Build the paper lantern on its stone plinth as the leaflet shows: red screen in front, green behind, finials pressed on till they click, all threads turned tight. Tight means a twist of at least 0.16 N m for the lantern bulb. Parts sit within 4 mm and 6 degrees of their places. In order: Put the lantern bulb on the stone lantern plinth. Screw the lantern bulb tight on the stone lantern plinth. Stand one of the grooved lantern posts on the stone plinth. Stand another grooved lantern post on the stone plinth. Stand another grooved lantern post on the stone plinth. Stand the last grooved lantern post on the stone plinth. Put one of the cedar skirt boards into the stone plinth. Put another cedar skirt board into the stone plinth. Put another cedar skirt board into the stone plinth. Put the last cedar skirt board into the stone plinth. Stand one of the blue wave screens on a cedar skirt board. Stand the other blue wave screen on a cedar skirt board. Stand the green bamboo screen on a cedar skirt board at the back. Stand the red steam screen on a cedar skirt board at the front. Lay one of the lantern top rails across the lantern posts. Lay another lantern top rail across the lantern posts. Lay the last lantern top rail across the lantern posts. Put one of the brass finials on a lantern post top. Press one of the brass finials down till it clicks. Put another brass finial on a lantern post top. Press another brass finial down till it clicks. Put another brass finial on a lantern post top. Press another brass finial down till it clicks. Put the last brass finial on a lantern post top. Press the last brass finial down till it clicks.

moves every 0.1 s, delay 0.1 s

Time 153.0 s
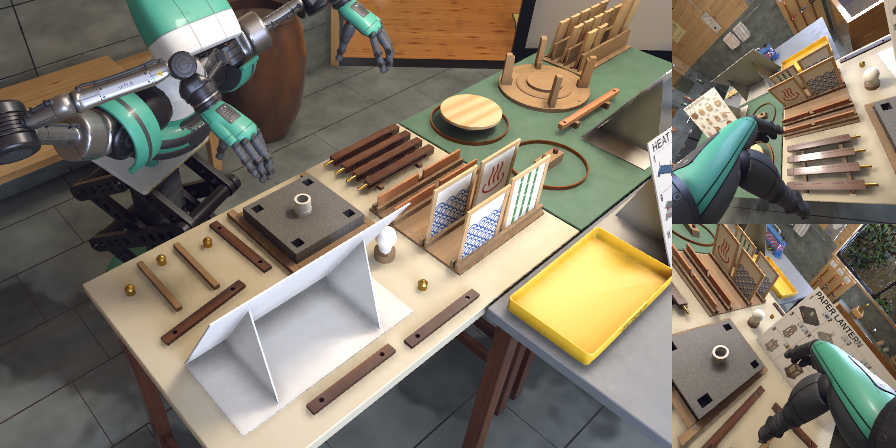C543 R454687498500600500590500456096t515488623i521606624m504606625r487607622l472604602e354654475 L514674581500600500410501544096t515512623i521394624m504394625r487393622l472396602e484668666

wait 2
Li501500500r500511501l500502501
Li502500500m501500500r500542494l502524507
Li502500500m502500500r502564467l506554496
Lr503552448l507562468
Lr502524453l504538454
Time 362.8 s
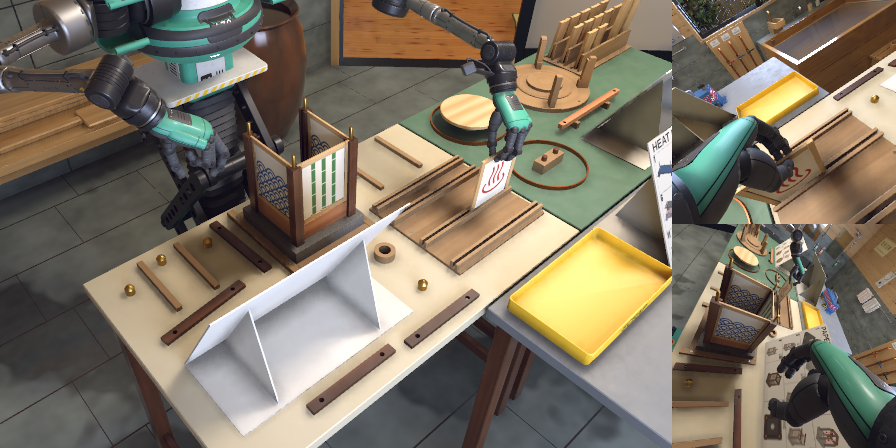C543 R439665464498600501596501529038t515521624i524573625m506573625r490540566l479539559e343631488 L589703531480597486446500584002t517458622i522441624m504443622r490459566l478461560e535651624

Lt501487495m500507497
Li499506498m501507496
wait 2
L500491500
L500482500
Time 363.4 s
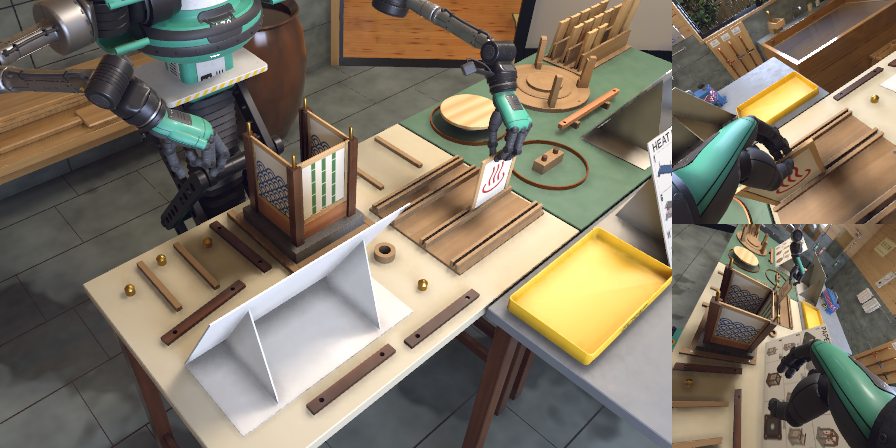C543 R439665464498600501596501529038t515521624i524573625m506573625r490540566l479539559e343631488 L589703531480597486446500584000t517457622i522441623m505443621r490459566l478461560e535651624

L496478501
L490479501
L479474502
L468468503
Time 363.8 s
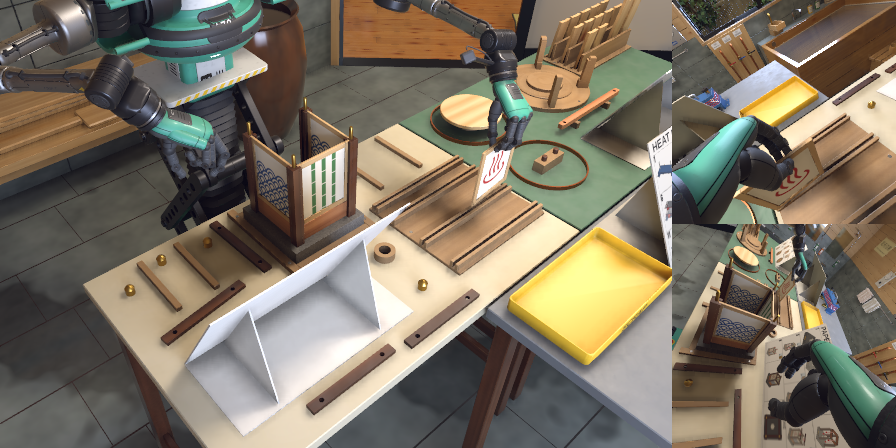C543 R439665464498600501596501529038t515521624i524573625m506573625r490540566l479539559e343631488 L588696531480597486446501584000t518457622i522440624m505444621r490459566l478461560e536648627

L459463504
L453459504
L450458504
L449458503
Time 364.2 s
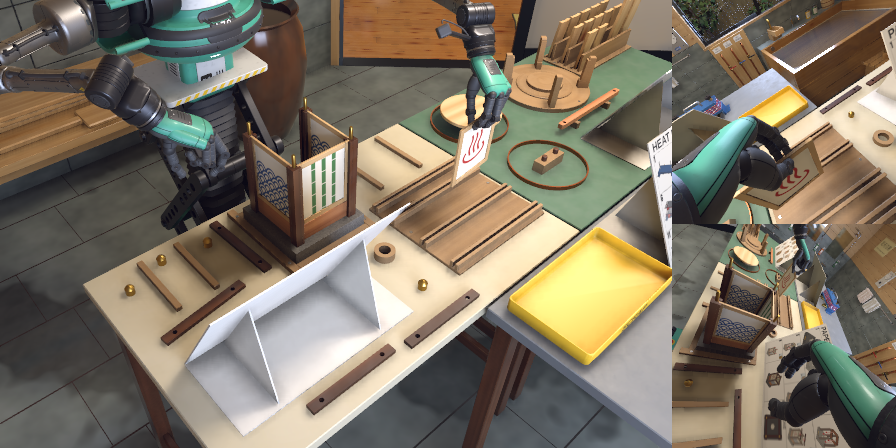C543 R439665464498600501596501529038t515521624i524573625m506573625r490540566l479539559e343631488 L572681532481597486446501584000t518457622i522440624m505444621r490459566l478461560e535643637

L449458502
L448458501
L448459500e501487502
L447459499
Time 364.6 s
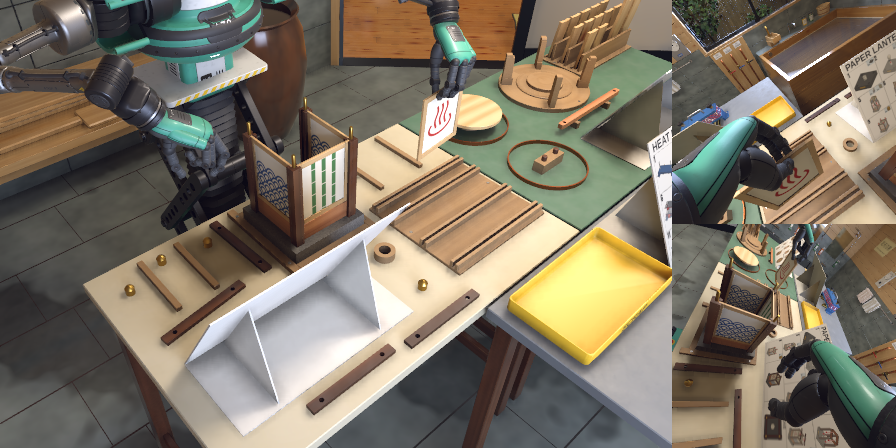C543 R439665464498600501596501529038t515521624i524573625m506573625r490540566l479539559e343631488 L550664533481597486445501584000t518457622i522440624m505444621r490459566l478461560e535638643

L446460498
L445463496
L444464495
L443466494
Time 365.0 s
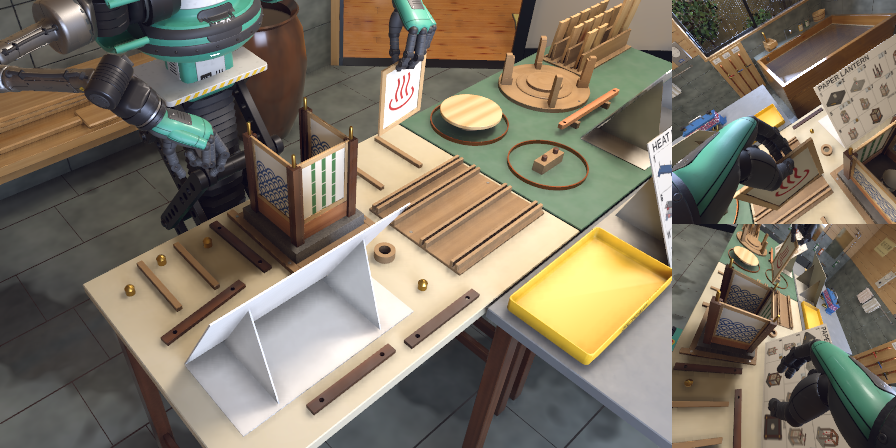C543 R439665464498600501596501529038t515521624i524573625m506573625r490540566l479539559e343630488 L528647533480597486445501584000t518457622i522440624m505444621r490459566l478461560e536634639

L441471492
L439476491499501500500e502485457
L438482491498501500500e499484456
L437488492497501500500e496484456
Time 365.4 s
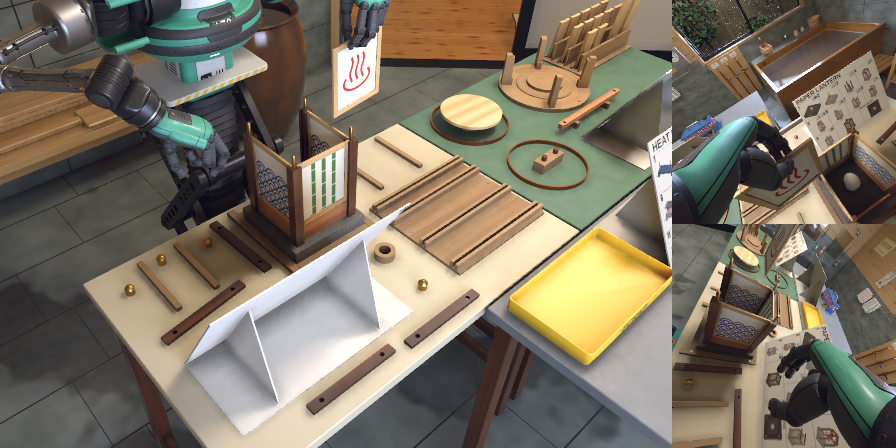C543 R439665464498600501596501529038t515521624i524573625m506573625r490540566l479539559e343630488 L503635529480597485446502584000t518457622i522440624m505444621r490459566l478461560e538629623

L436495495497502500500
L439499498496502499500
L448501502497502499500
L460502504
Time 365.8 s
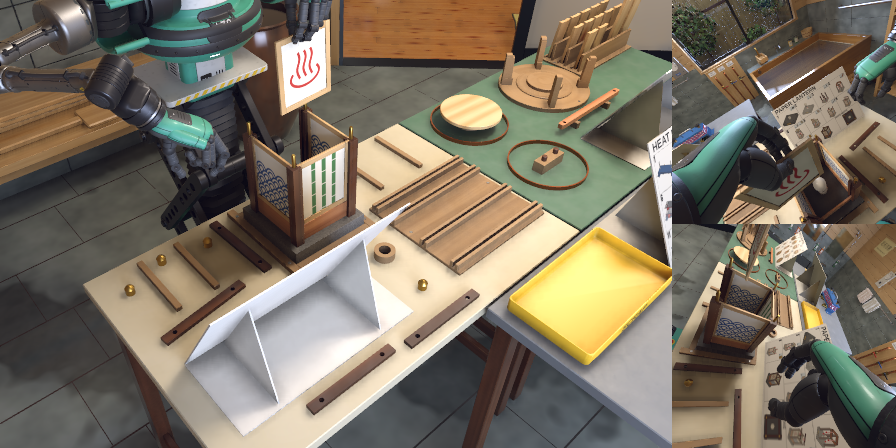C543 R439665464498600501596501529038t515521624i524573625m506573625r490540566l479539559e343630488 L476632527481596481447506585000t518457622i522440624m505444621r490459566l478461560e536623604

L476506504
L489509502
L497507501
hold
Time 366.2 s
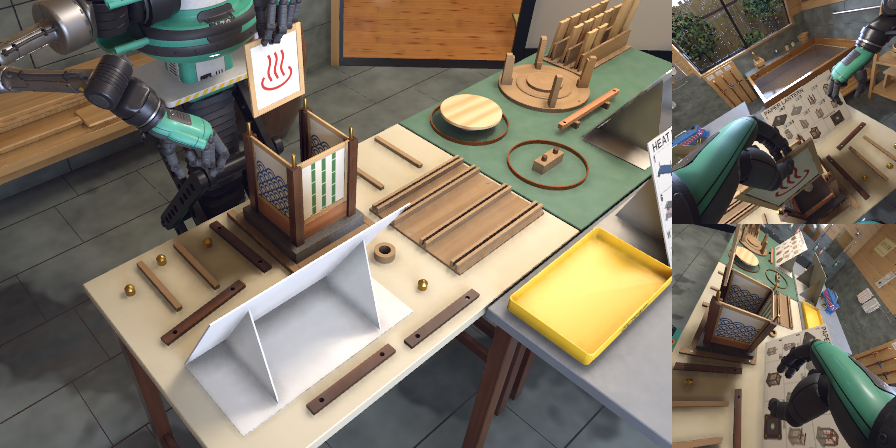C543 R439665464499600501596501529038t515521624i524573625m506573625r490540566l479539559e343630488 L465635528482596480448508585000t518457622i522440624m505444621r490459566l478461560e533621595

L500500500
hold
hold
hold
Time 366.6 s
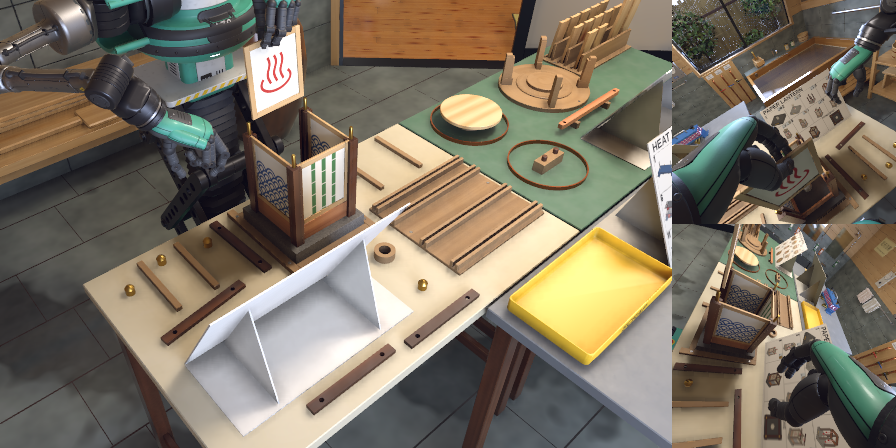C543 R439665464498600501596501529038t515521624i524573625m506573625r490540566l479539559e343630488 L464635528481596480448507585000t518457622i522440624m505444621r490459566l478461560e533621595

L501501501500503502500
L502504502500505503500
L502508502500503503500
L501512501
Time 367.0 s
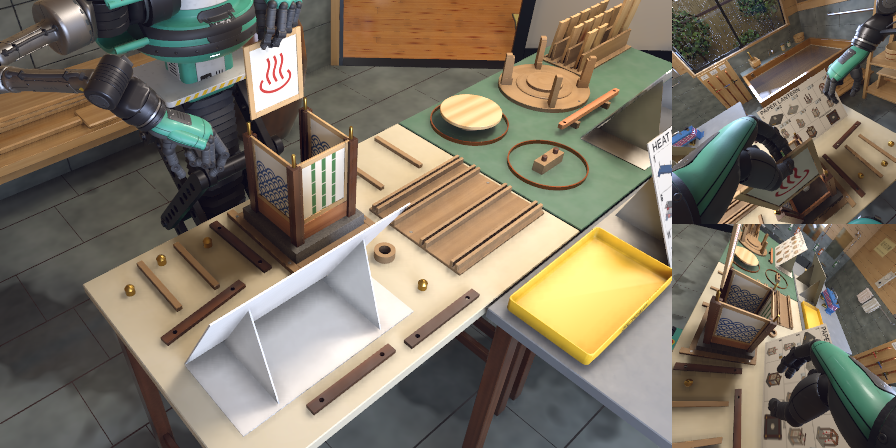C543 R439665464499600501596501529038t515521624i524573625m506573625r490540566l479539559e343630488 L465636528478596481451506587000t518457622i522440624m505444621r490459566l478461560e534623597

L499514500
L499513500
L500508500
hold
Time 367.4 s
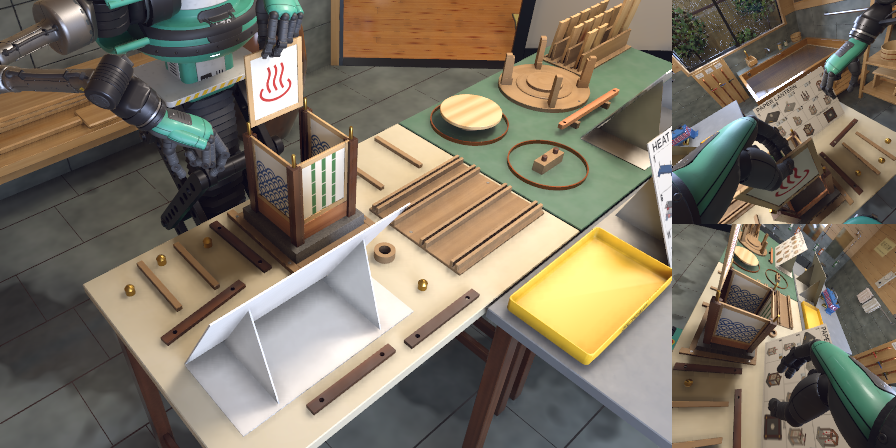C543 R439665464499600501596501529038t515521624i524573625m506573625r490540566l479539559e343630488 L465641529477596481452506587000t518457622i522440624m505444621r490459566l478461560e534627599

hold
hold
L500500500
L500501500
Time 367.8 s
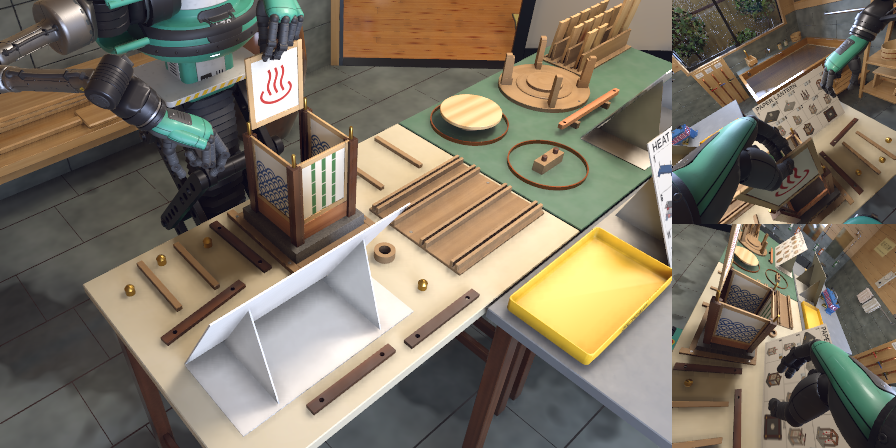C543 R439665464498600501596501529038t515521624i524573625m506573625r490540566l479539559e343630488 L465642529477596481452506587000t518457622i522440624m505444621r490459566l478461560e534627599

L500504500
L500506500
L500507500
L500507501
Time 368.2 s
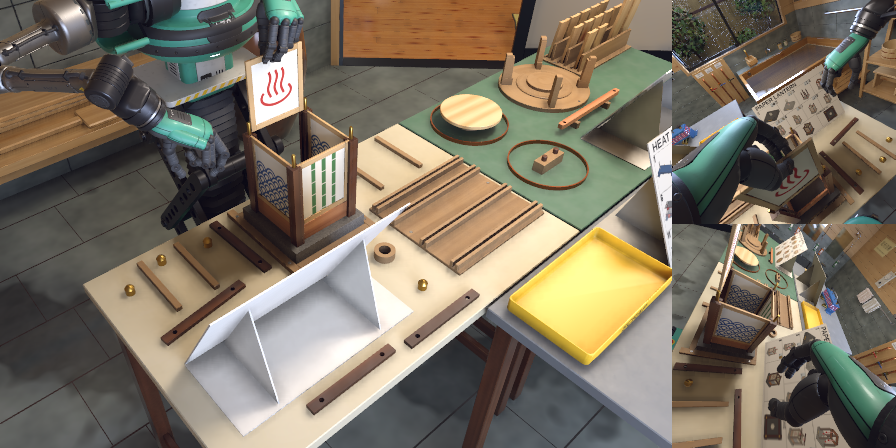C543 R439665464498600501596501529038t515521624i524573625m506573625r490540566l479539559e343630488 L465644529477596481452506587000t518457622i522440624m505444621r490459566l478461560e535628600

L500508501
L500507500
L500504500
hold
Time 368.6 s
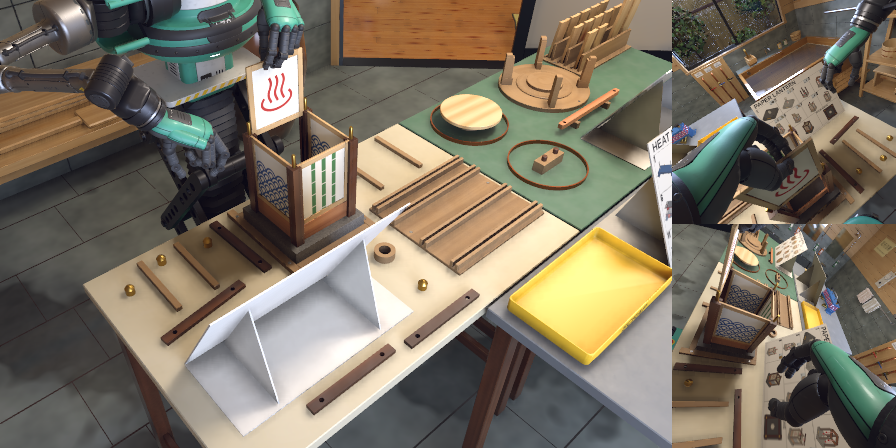C543 R439665464498600501596501529038t515521624i524573625m506573625r490540566l479539559e343630488 L465647529477596481452506587000t518457622i522440624m505444621r490459566l478461560e535630600

hold
L500509500
L500520500
L500531499
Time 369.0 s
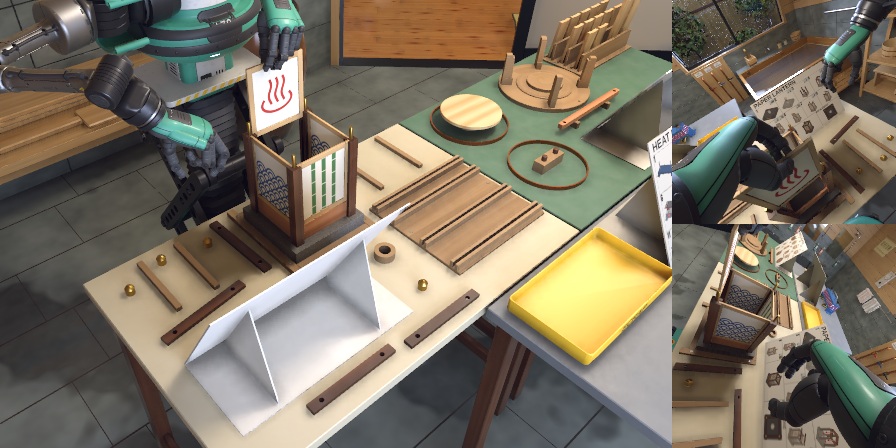C543 R439665464499600501596501529038t515521624i524573625m506573625r490540566l479539559e343630488 L465649529477596481452506587000t518457622i522440624m505444621r490459566l478461560e535631601

L500526499e500510505
L500513499
hold
hold
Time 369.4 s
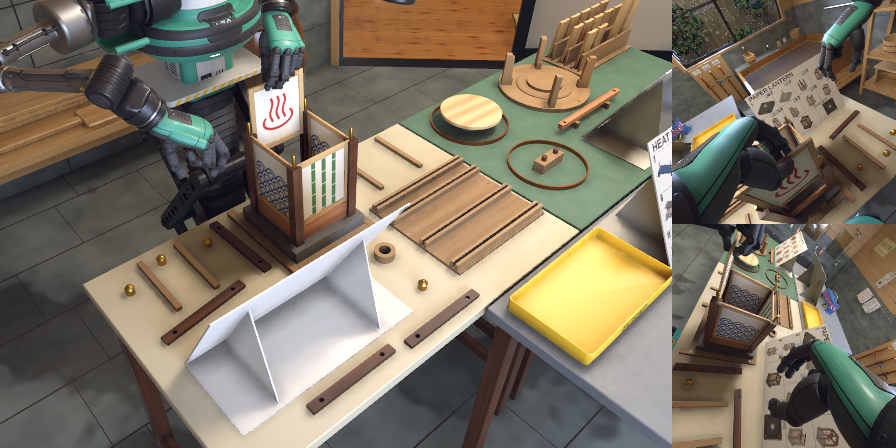C543 R439665464498600501596501529038t515521624i524573625m506573625r490540566l479539559e343630488 L465658528477596481452506588000t518457622i522440624m505444621r490459566l478461560e535635603

hold
L500505501502500501500
L501510501503500503500
L501515501504500504500
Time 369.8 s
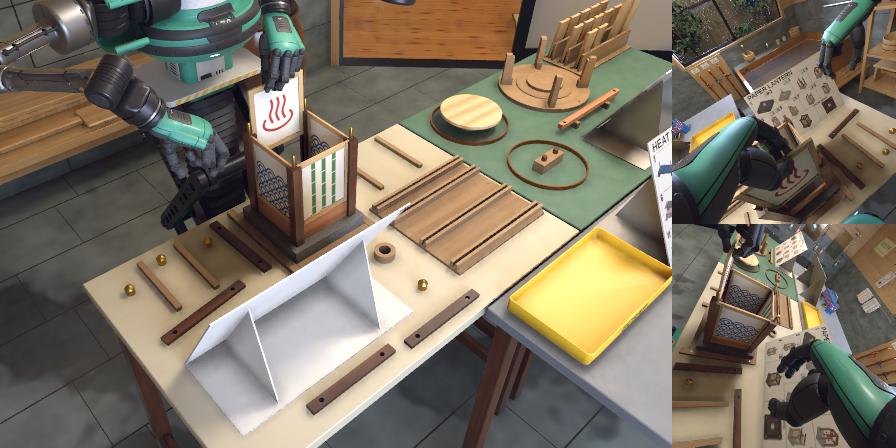C543 R439665464499600501596501529038t515521624i524573625m506573625r490540566l479539559e343630488 L465660528476596483452504588000t518457622i522440624m505444621r490459566l478461560e535635603

L500518501504500504500
L500525500503500503500
L500531500
L500535501
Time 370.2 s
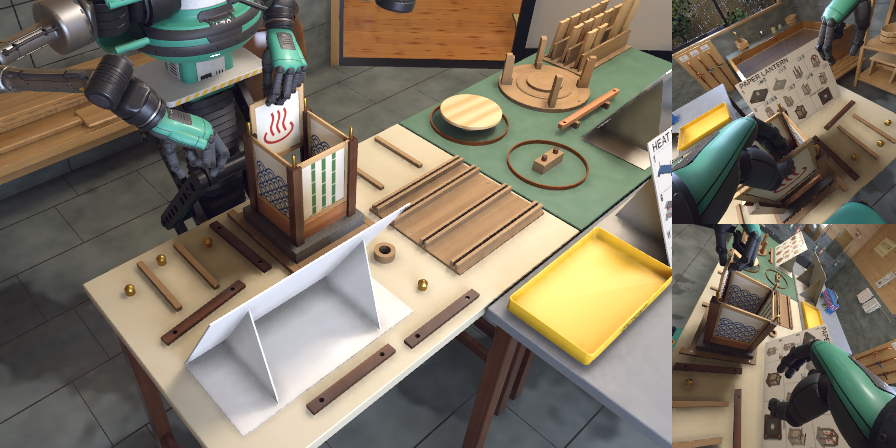C543 R439665464499600501596501529038t515521624i524573625m506573625r490540566l479539559e343630488 L465669528471595487452497588000t518458622i522440624m505444621r490459566l478461560e535640605

L500535501500500500500
L500529501e499511506
L500521500
L500511500
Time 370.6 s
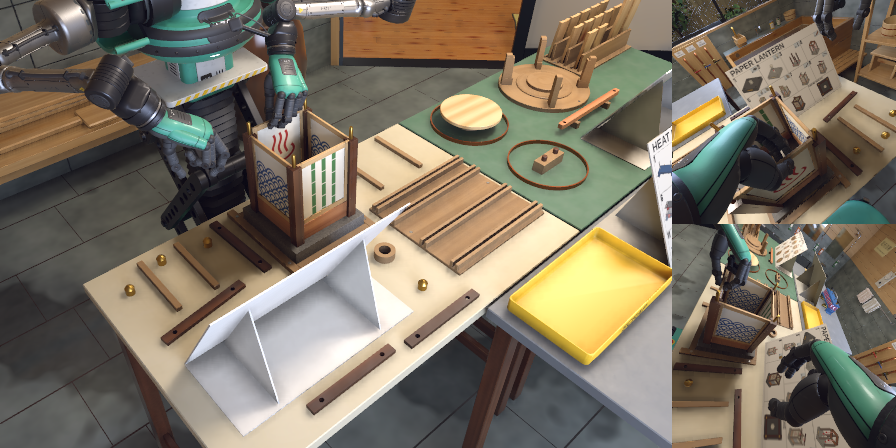C543 R439665464498600501596501529038t515521624i524573625m506573625r490540566l479539559e343631488 L465682529471595488452497588000t518458622i522440623m505444621r490459566l478461560e535647608

hold
hold
hold
R504507496500502500500 Lt500494498i500503499m500503499
R509516491500504500500 Lt500499500i500501500m500501500
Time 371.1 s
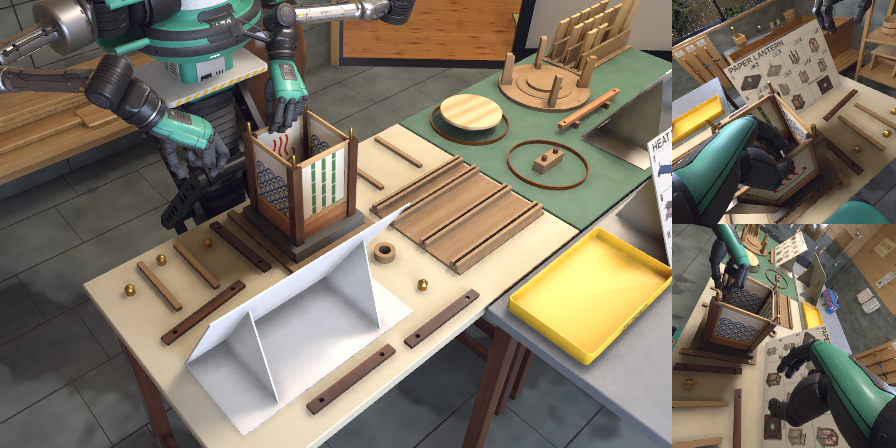C543 R439665464499600501596501529038t515521624i524573625m506573625r490540566l479539559e343631488 L465684529471595488452497588000t518458622i522440623m505444621r490459566l478461560e534648609

R512529487500509500500 Lt500501500i500499500m500499500
R512539484499514500500 L500498499t500501500i500498500m500498500
R509547485499519500500 L500491500t500502500i500497500m500497500
R505551487499522500500 L501483500t500502500i500497500m500497500
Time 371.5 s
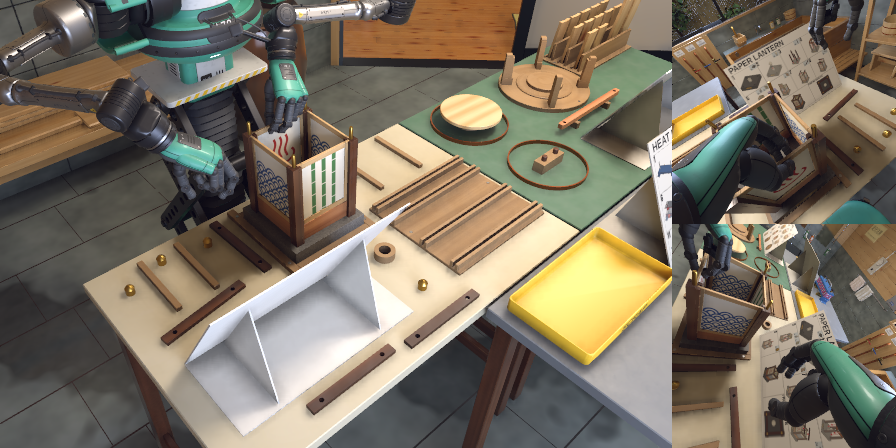C543 R443676459498600501598501517038t515521624i524573625m506573625r490540566l479539559e345633486 L465684528471595488452497588004t518460622i522439624m505443621r490459566l478461560e534648609

R499552488499523500500 L505479497500502499500t500503500
R495552490499523500500 L512479493501503498500t499508501i501497501m501496502
R492552491499524499500 L526477488501505496500t498509501i501498501m501496503
R489551492499524499500 L539475485501507495500t498508501i501499501m501496503
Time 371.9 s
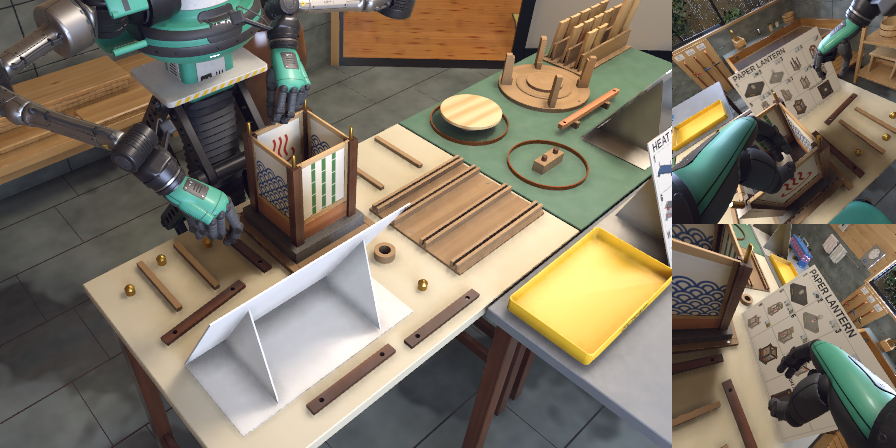C543 R444698454498600501599502485038t515521624i524573625m506573625r490540566l479539559e344637487 L467676527472595489454497589011t517463623i522436624m505439622r490459566l478461560e535644608

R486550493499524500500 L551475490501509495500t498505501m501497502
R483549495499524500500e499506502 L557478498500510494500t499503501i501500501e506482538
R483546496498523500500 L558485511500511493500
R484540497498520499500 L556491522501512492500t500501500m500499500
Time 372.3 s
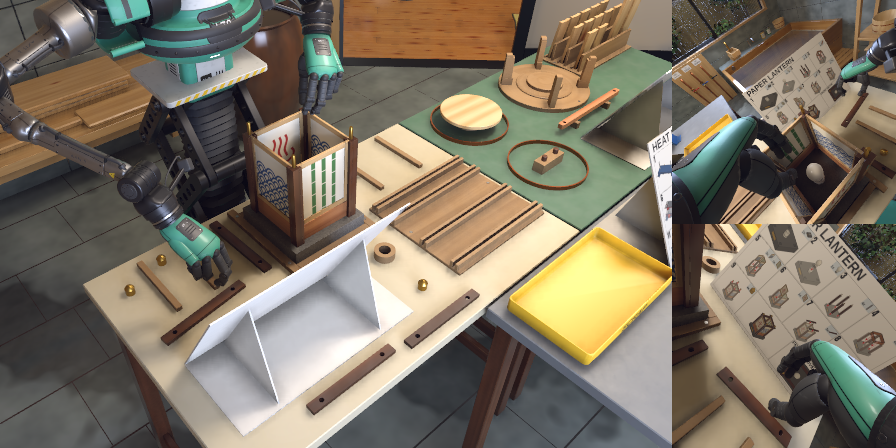C543 R438719451498600502588502453038t515521624i524573625m506573625r490540566l479539559e343640488 L487666523479597493465499594022t515472624i523434625m506435625r490459566l478461560e538637619

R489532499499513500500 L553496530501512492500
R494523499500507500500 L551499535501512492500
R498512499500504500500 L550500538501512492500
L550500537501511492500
